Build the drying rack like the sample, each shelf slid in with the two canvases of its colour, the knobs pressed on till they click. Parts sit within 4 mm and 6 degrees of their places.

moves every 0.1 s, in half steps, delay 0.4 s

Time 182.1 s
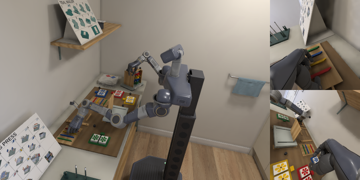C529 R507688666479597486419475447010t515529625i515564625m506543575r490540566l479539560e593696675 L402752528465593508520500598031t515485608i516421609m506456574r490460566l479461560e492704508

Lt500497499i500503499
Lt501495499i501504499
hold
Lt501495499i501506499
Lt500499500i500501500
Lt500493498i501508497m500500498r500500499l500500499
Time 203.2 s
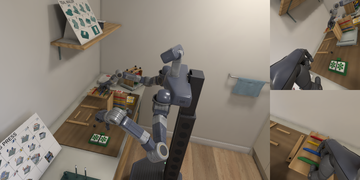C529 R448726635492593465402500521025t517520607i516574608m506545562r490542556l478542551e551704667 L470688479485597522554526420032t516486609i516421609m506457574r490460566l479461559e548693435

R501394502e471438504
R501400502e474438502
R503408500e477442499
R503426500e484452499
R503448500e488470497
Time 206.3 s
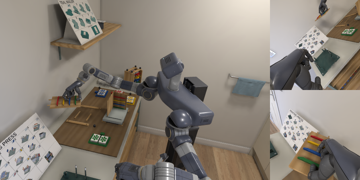C529 R413677508510593465404500472024t517520607i516574608m506545562r490543556l478542551e479673588 L507688382477597512586526455032t516486609i516421609m506457574r490460566l479461559e595693382

B508516525
B503506509
hold
hold
hold
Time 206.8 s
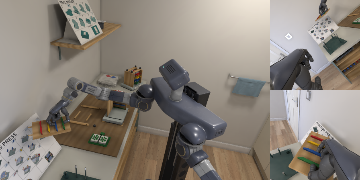C529 R414677451517593469412500453024t517520607i516574608m506545562r490543556l478542551e460673539 L532688347475596507593527474032t516486609i516421609m506457574r490460566l479461559e620693364

hold
hold
hold
hold
hold
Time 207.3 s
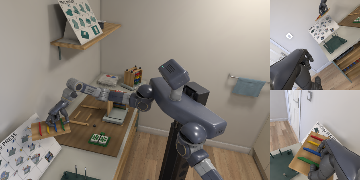C529 R414677453517593468412500453024t517520607i516574608m506545562r490543556l478542551e460673539 L532688349475597507593526474032t516486609i516421609m506457574r490460566l479461559e620693364

hold
R505496524
R508494549
R512498578
R514504601
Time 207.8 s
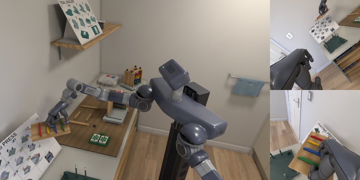C529 R414677452517593468412500453024t517520607i516574608m506545562r490543556l478542551e460673539 L532688348475597507593526474032t516486609i516421609m506457574r490460566l479461559e620693364

R515506613e539526568
R515506613e544520567
R515502613e545516561
R515500613
R512498612
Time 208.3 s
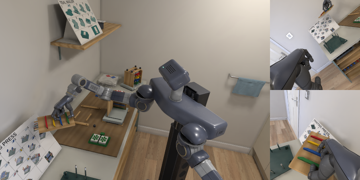C529 R416677471517593468412500453024t517520607i516574608m506545562r490543556l478542551e464678549 L532688348475597507593526474032t516486609i516421609m506457574r490460566l479461559e620693364

R512500612
R512502612500494500500
R509506612500486500500e535502531
R504518608500468500500e521498519
R501534600500452500500e505494506
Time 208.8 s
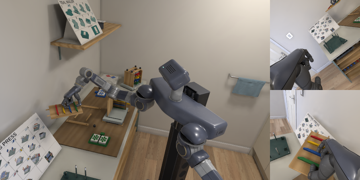C529 R420678504517593468412500453024t517520607i516574608m506545562r490543556l478542551e479684568 L532688348475597507593526474032t516486609i516421609m506457574r490460566l479461559e620693364

R496560580500446500500e495498496
R493582559500446500500e489492495
R490600534501450502500e487500489
R489606518501458502500e482514479
R490610503501466502500e480526472
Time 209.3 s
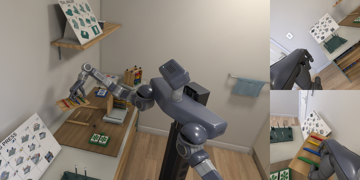C529 R421684530526593473428500431024t517520607i516574608m506545562r490543556l478542551e485685572 L532688348475597507593526474032t516486609i516421609m506457574r490460566l479461559e620693364

R490608493501470502500e479524471
R489608488501474502500
R491606487498478501500
R492598486498480501500
R494588485501484502500
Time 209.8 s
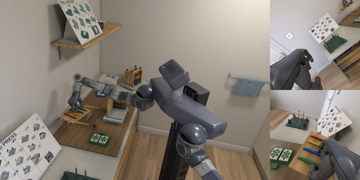C529 R418713537535593485460500408024t517520607i516574608m506545562r490543556l478542551e481688568 L532688348475597507593526474032t516486609i516421609m506457574r490460566l479461559e620693364

R496566491501490502500
R499544496500494503500
R502520499
R502504499
hold
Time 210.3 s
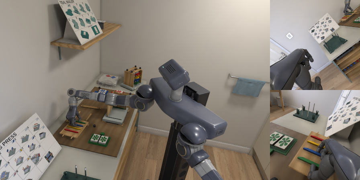C529 R415742533537593492479500402024t517520607i516574608m506545562r490543556l478542551e474694556 L532688348475597507593526474032t516486609i516421609m506457574r490460566l479461559e620693364

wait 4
R503496500
hold
hold
hold
R502522499499500498500
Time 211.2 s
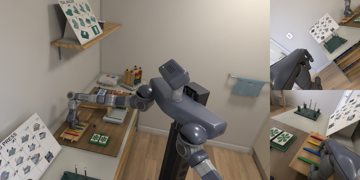C529 R415745533536593492480500402024t517520607i516574608m506545562r490543556l478542551e474695555 L532688348475597507593526474032t516486609i516421609m506457574r490460566l479461559e620693364

R502544499
R504538499
R503520500
R503510500501500502500
R503506500501502502500t500518494i503482493
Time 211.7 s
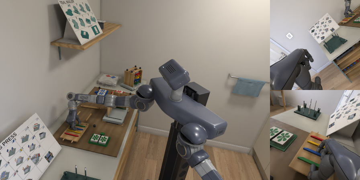C529 R415748533537593492480499402024t517520607i516574608m506545562r490543556l478542551e473695555 L532688348475597507593526474032t516486609i516421609m506457574r490460566l479461559e620693364

R503504500t500506498i501493498
Rt500499500i500501500
Rt500498500i500502500
Rt499497500i500503500
Rt498496501i499504501
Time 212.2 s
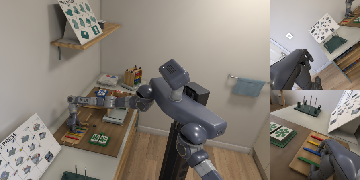C529 R415753533537593492479500402024t517520607i516574608m506545562r490543556l478542551e473697553 L532688348475597507593526474032t516486609i516421609m506457574r490460566l479461559e620693364

Rt498495502i499505502m500499505r500498504l500499504
Rt499495502m500499506l500499503
Ri499504502m500500506r500498507l501498505
Rt500497501m500500506r500500504l500500503
Rm500500505r500500504l500500503
Rm500499504l500500502
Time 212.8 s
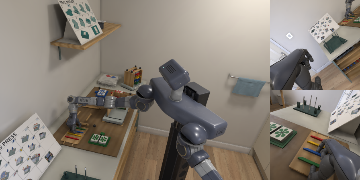C529 R415753533536593492479500402030t515516608i516578609m506545563r490542557l478541552e473697553 L532688348475597507593526474032t516486609i516421609m506457574r490460566l479461559e620693364

Rr500500502
Rm500500502r500500502l501500501
Rm500500501l501500501
R503500500r500499501
R503484500t500499500l500499501
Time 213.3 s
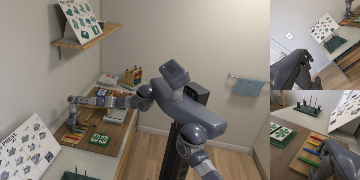C529 R415753533536593492479500402033t516514609i515580610m506544574r490541565l479540558e473697553 L532688348475597507593526474032t516486609i516421609m506457574r490460566l479461559e620693364

R506464501i500502500e509492519
R512440499t500501499i500499498e518490531
R520422498t500502500i501498499
R529410496i500498499
R533406494
R533406494
R533408494500500500500e514472529
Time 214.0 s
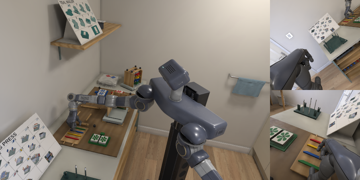C529 R416746532536593492479500402035t516513608i515581610m506544574r490540566l478539559e475696557 L532688348475597507593526474032t516486609i516421609m506457574r490460566l479461559e620693364

R533408494e515452538
R534408495e518438541
R531416495e517434537
R526426496e514436529
R522442496e514446522
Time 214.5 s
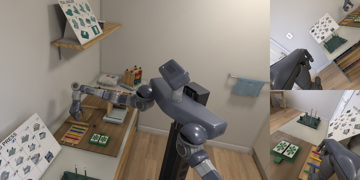C529 R425718531536593493479500402032t516515609i515580609m506544574r490540566l478539559e482690568 L532688348475597507593526474032t516486609i516421609m506457574r490460566l479461559e620693364

R515458497e511458515
R509478499
hold
hold
hold
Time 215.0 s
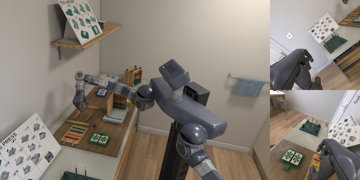C529 R432700529536593493479500402032t516515609i515580609m506544574r490540566l478539559e486677575 L532688348475597507593526474032t516486609i516421609m506457574r490460566l479461559e620693364

hold
hold
R501500502
hold
hold
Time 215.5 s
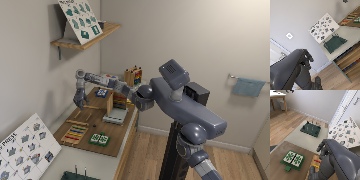C529 R432697529536593492479500402032t516515609i515580609m506544574r490540566l478539559e487674576 L532688348475597507593526474032t516486609i516421609m506457574r490460566l479461559e620693364

R503500500
hold
B500500499
B497496493
B493490480
B488483465
B483477452
B479471442
B476468434
B474466429
